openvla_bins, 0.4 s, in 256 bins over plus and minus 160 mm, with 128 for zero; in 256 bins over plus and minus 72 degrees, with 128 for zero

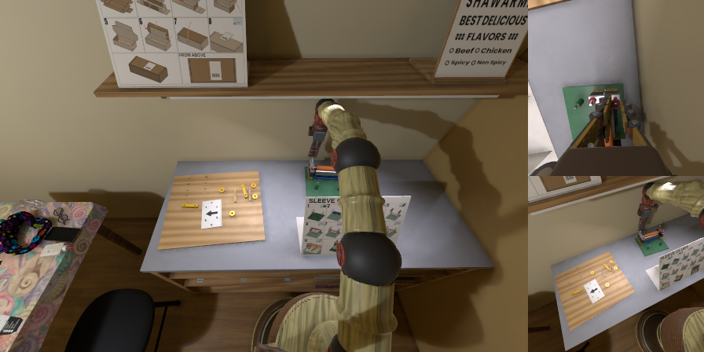R 263 -130 1056, 1 57 82, 9 -82 57, 16. Base. Camera 932, 0 -61 -79

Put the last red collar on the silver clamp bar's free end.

137 136 138 129 128 128 0 128 128 128
